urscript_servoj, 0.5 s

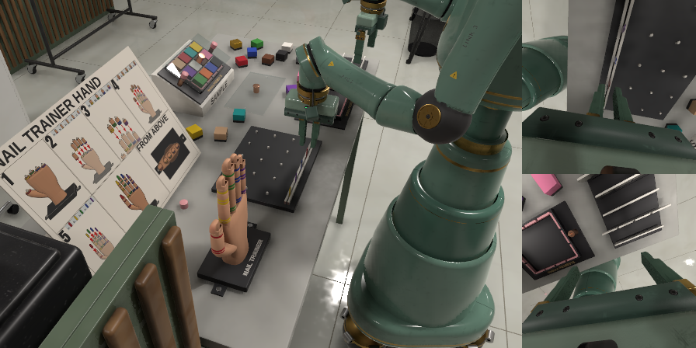R joints 6 -1 -9 100 48 -132 57, 366 -189 107, 0 0 -100, 0 -100 0, 110. L joints 6 22 -22 97 59 -113 -20, 347 242 65, -1 -1 -100, 99 17 -1, 16. Torso joints 498. Base. Camera 46 1017 693, 36 -65 -67, -87 -49 1
servoj([0.1051, -0.0147, -0.1536, 1.7503, 0.8425, -2.3071, 0.9991]) # right
rq_move(0) # right
servoj([0.1003, 0.3832, -0.3880, 1.6989, 1.0379, -1.9752, -0.3417]) # left
rq_move(219) # left
set_torso([0.498])
set_base([0.000, 0.000, 0.0000])

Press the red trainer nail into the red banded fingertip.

servoj([0.1031, 0.3784, -0.4103, 1.6289, 0.9825, -1.8748, -0.3982]) # left
